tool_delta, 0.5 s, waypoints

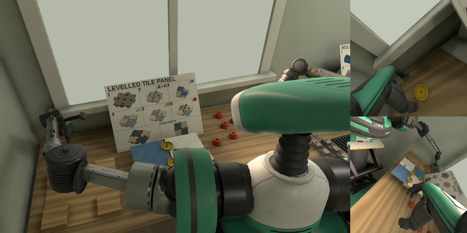R 349 582 764, -1 100 0, -95 0 -30, 64, tips 15 7 124, 24 86 126, 7 86 125, -10 40 66, -21 39 59. L -456 719 798, -1 100 1, 31 1 -95, 64, tips 15 -7 125, 24 -86 126, 6 -86 126, -10 -40 66, -21 -39 59. Base. Camera 798, 0 60 80, 100 0 0

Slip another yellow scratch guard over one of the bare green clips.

R500500500500500500501t500500500i500500500m500500500r500500499l500500500 L504496568500500500501t500500500i500500500m500500500r500500500l500500500 B500500500
